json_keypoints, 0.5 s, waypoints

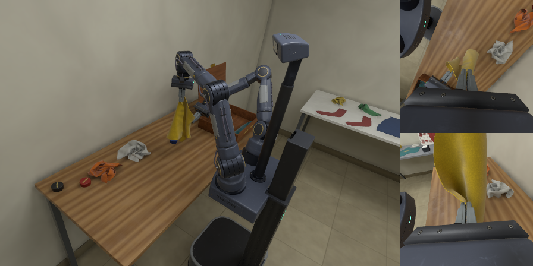R 457 -30 258, 12 84 -53, 99 -14 0, 2. L 475 71 428, 0 0 -100, 87 50 0, 2. Base. Camera -261 1013 1006, 44 -71 -55, -80 -59 11
{"right": {"points": [441.6, -130.3, 321.8, 445.7, -28.1, 257.9, 467.4, -31.3, 258.0]}, "left": {"points": [475.0, 70.7, 548.4, 484.6, 76.4, 428.5, 465.6, 65.6, 428.4]}, "base": [0.0, 0.0, 0.000]}

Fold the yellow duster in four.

{"right": {"points": [455.9, -121.6, 357.8, 456.5, -39.2, 270.0, 476.7, -41.5, 270.3]}, "left": {"points": [478.5, 96.1, 522.5, 487.9, 100.5, 402.6, 469.3, 92.6, 402.5]}, "base": [0.0, -0.2, 0.000]}
